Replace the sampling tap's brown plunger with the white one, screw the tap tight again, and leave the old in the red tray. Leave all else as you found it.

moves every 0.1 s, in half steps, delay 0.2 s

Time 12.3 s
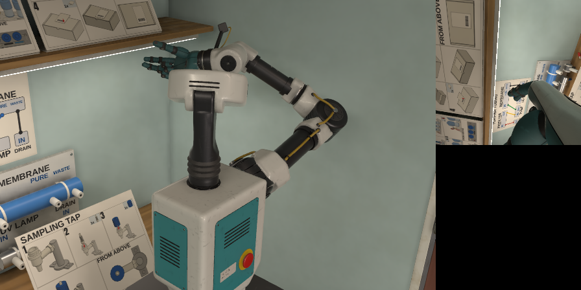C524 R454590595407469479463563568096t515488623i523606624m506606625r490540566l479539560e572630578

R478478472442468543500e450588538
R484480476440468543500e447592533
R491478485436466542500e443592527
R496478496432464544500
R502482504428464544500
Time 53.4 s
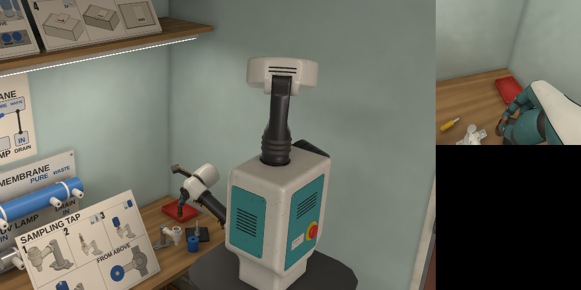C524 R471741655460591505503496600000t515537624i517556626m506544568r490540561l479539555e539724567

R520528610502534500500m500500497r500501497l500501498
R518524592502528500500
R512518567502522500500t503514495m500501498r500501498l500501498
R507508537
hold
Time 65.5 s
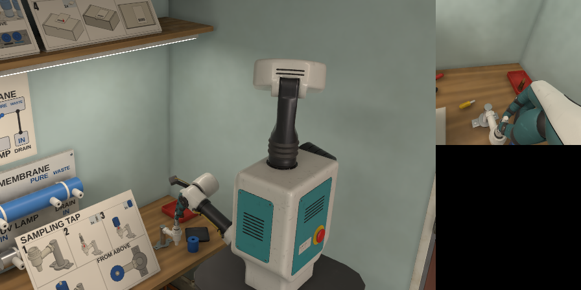C524 R468746640462592499489496599000t515538624i516557626m506545563r490543555l478542551e539725556

R500520498
hold
hold
hold
Rt502515495i502489496
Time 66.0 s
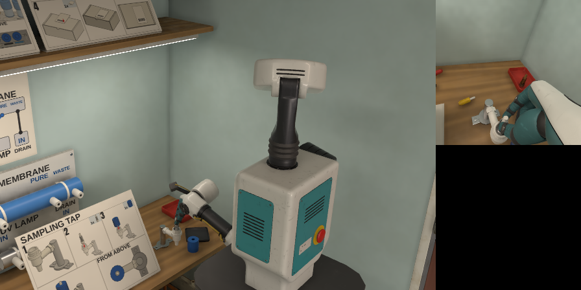C524 R468751640461592499489496599000t515538624i516557625m506545563r490543555l478542551e540725555

Rt502508497i501494498m500499503
Rt500489503i499513503m499498524r500499502l500500501
Rt499470503i503532503m498521553r500498504l501499502
Rt498457500i504542499m499554556r500498507l501498505
Rt500464496i507532496m500555534r500498508l501498507
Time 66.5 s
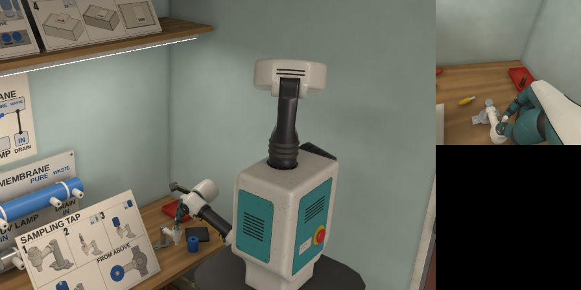C524 R468751640461592499489496599000t516537625i516560626m506542570r490543556l478542551e540725555

Rt501477495i506518496m502535509r500499505l500499505
Rm501517500r500499503l500500503
Rm501510500l500500502
Rr500500501
hold
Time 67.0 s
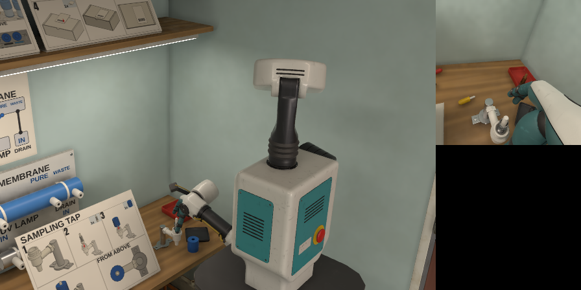C524 R468751640462592499489497599096t515490623i523605624m506600626r490540565l479539558e540725555

hold
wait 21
R500492498t500502501i500499500m500499500
R502466498498496496500t500518502i500489501m500489500
R508444503497490490500t500517502i500486501
R525460514489472469500i500487500m500489500
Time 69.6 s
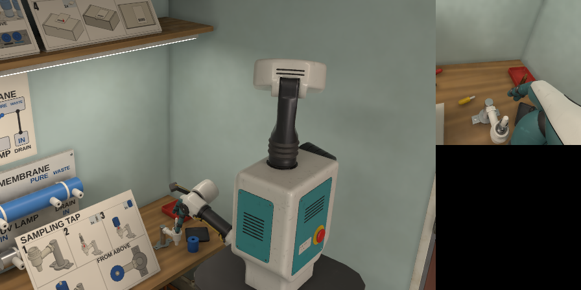C524 R468751640462592499489497599096t515489623i524604625m506605626r490540566l479539560e540725555

R542500524481452448500t500507499i500489500m500489500
R551542531477442440500t499503500i500495500m500490500
R546568526479446446500t500503500i500496500m500495500
R531576515485464463500t500502500i500499500m500500499
R514564503496482482500t500507500i500497500m500499500r500500499l500500499
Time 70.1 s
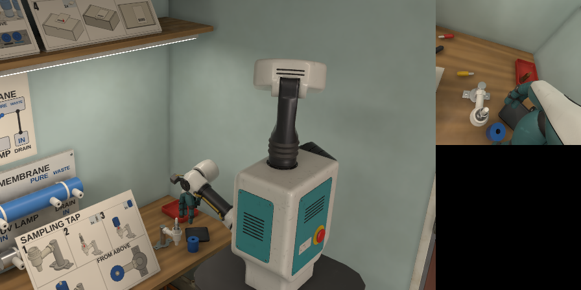C524 R478751644499598479460519590063t515507625i524586625m506586626r490540566l479539560e538721571

R504540496t500501500i500499500m500498500r500501500l501500500
Rt500505500i500496500m500494500r500500499l500500499
Rt500497500i500501500m500499500r500500501l500500501
R500496498m500501500
hold
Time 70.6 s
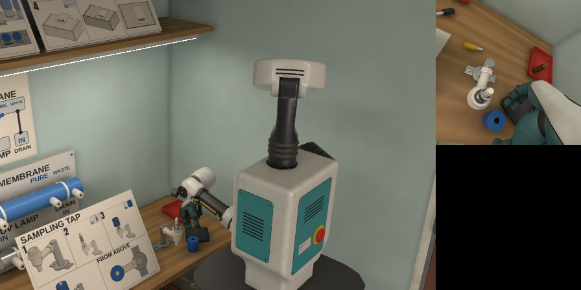C524 R482762645514596476452528583055t515513625i524582625m506582625r490540565l479539559e536718575

hold
hold
hold
R502496496
hold
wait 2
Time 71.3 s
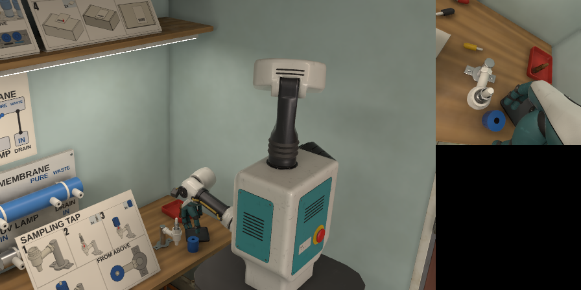C524 R482762645514596476452528583060t515509625i524584625m506584625r490540566l479539560e536718574

R500518498t500501500i500499500m500499500
R500542498t500506500i500497500m500497500r500500499l500500499
R502560496t500501500i500499500m500499500
R502562498500500502500t500506500i500496500m500496500r500500499
R502552498t500499500i500499500m500499500r500500501
R502538498t500505500i500497500m500497500r499500500
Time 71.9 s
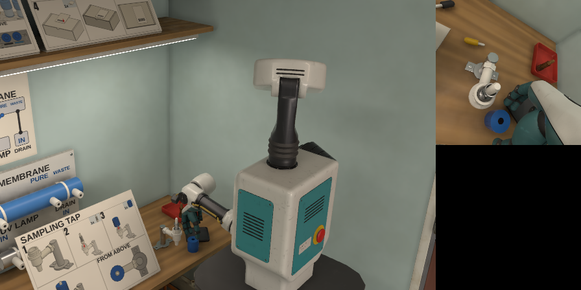C524 R482770645514596476452528583055t515512625i524582625m506582625r490540566l478539559e537719574

R500520498t500499500i500499500m500499500l501500501
hold
Rm500501500
Rr501500500
Rm500502500
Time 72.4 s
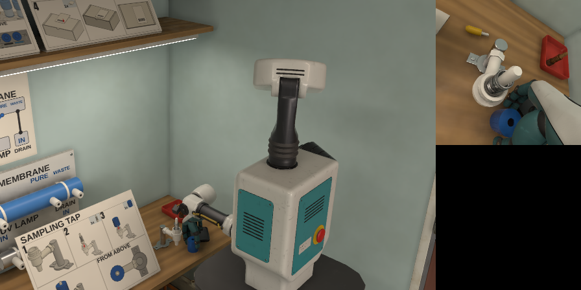C524 R482779645513596476452527583051t515513625i524580625m506579625r489540566l479539560e537719574

Rt500512500i500488500m500488500
R500496496500500498500m500488500
Rt500512500i500488500m500488500
Rt500504499i500498499m500499499
Rt501511497i499496498m500497498r500500498l500500498
R500498498t502518495i499493498m500494497r500500497l500500497
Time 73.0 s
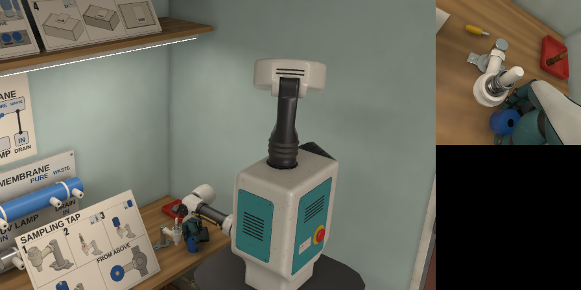C524 R482779645514596476452528583037t515519626i524571626m506571626r490540566l479539560e536719574

R500480498t502519495i499491498m500492497
R500448498i499490498m500491497r500500497l501500497
R500412500t501516496r500500497
R500384500l501501498
R498368498500496500500i498490498r500500497l500500498
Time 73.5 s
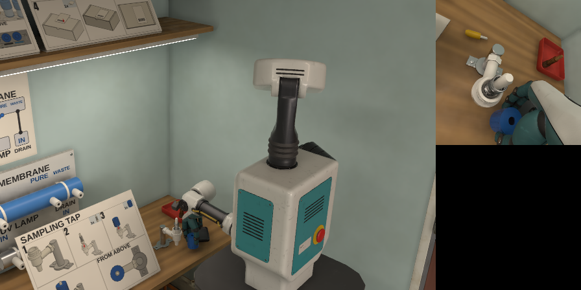C524 R482773645514596476452528583035t516522624i524572625m507572625r491540562l479539556e537719574

R494362495500490500500
R489378493498468500500r499501497l500500498
R481408490498436500500
R475444486498412502500
R471474483500404504500r500501499l500501499
